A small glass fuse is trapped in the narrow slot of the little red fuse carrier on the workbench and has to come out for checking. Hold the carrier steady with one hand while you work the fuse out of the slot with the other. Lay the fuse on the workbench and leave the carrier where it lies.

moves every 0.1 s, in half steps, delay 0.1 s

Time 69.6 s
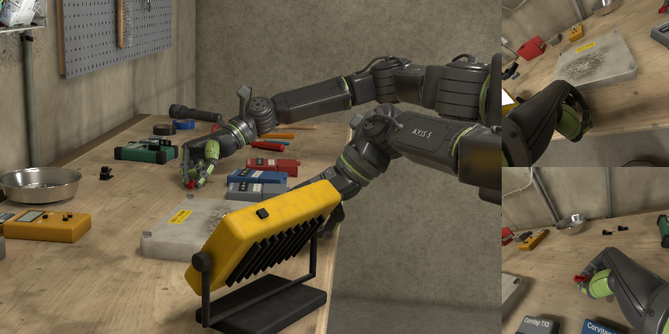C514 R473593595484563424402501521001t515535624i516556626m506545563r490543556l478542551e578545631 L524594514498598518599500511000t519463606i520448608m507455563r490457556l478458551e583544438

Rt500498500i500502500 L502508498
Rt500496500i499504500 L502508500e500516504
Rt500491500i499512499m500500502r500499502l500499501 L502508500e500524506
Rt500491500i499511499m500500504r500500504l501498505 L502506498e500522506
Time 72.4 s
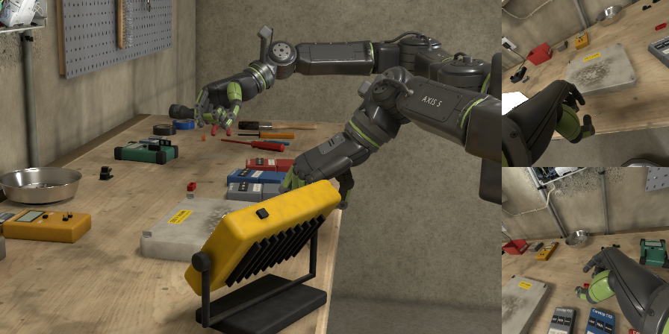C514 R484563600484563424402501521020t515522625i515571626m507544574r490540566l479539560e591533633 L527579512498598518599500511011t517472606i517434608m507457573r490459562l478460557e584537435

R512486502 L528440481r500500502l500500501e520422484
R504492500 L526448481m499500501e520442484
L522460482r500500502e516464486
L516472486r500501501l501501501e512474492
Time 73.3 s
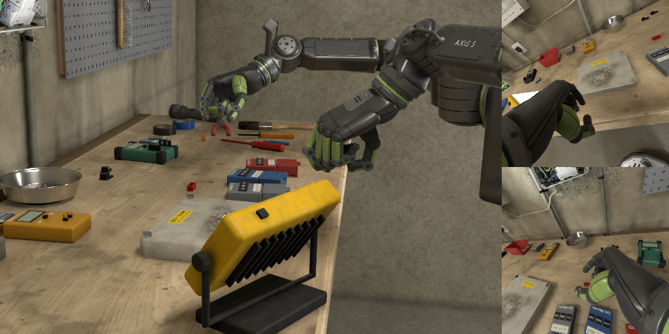C514 R486560601484563424402501521020t515522625i515571626m507544574r490540566l479539560e593533633 L534564507498598518599500510011t517472606i517434608m506457574r490460566l479461560e591517429

hold
R502498496
L500500498
hold
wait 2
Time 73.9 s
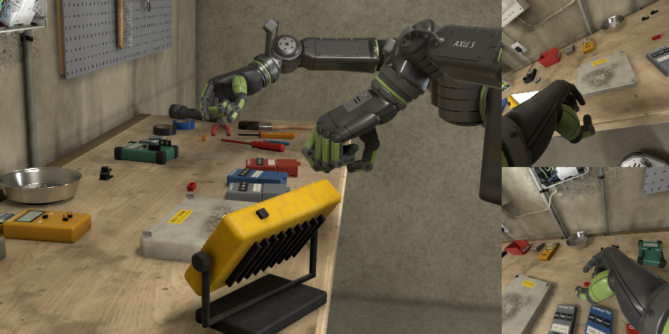C514 R486561600484563424402501521020t515522625i515571626m507544574r490540566l479539560e593533633 L534564507498598518599500510011t517472606i517434608m506457574r490460566l479461560e590517429

hold
R500498498
hold
hold
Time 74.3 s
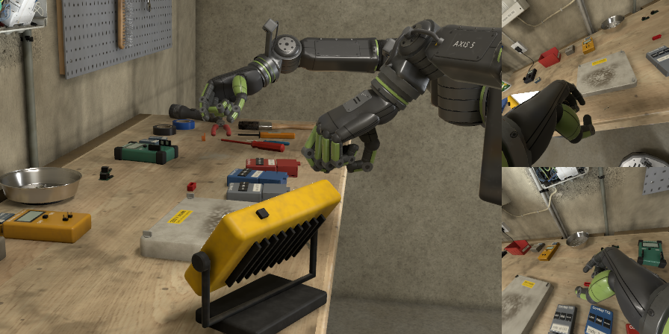C514 R486561601484563424402501521020t515522625i515571626m507544574r490540566l479539560e593533633 L534564507498598518599500510011t517472606i517434608m506457574r490460566l479461560e590517429

hold
hold
hold
hold
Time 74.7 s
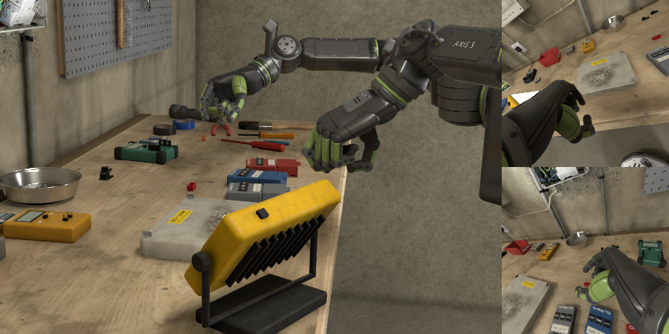C514 R486561600484563424402501521020t515522625i515571626m507544574r490540566l479539560e593533633 L534564507498598518599500510011t517472606i517434608m506457574r490460566l479461560e590517429

done
